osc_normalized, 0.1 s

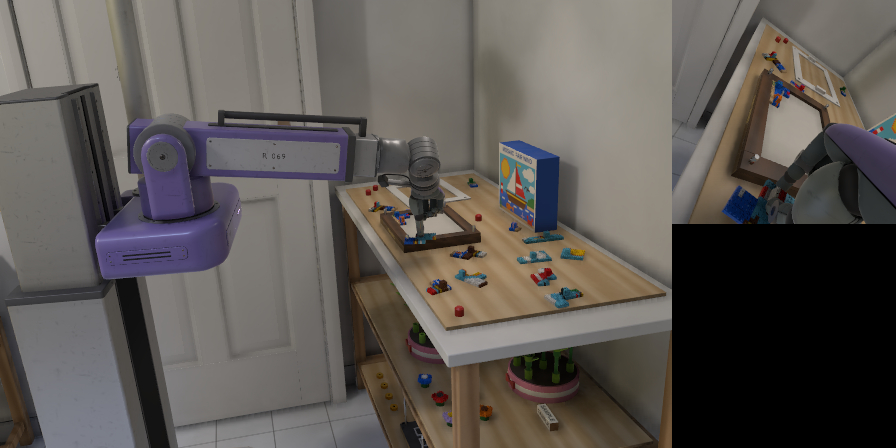R 560 162 77, 0 0 -100, 20 98 0, 0, tips 16 41 122, 15 65 122, 6 34 81, -8 30 71, -17 31 63. Base. Camera 355 -1212 582, 1 95 -33, 100 -3 -8

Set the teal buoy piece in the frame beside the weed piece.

[0.016, 0.157, 0.008, -0.003, 0.006, 0.058, 1.00, 0.000, 0.000, 0.000, 0.000, 0.000, 0.000, 0.000, 0.000, 0.000, 0.000, 0.000, 0.000, 0.000, 0.000, 0.000, 0.000, 0.000, 0.000]
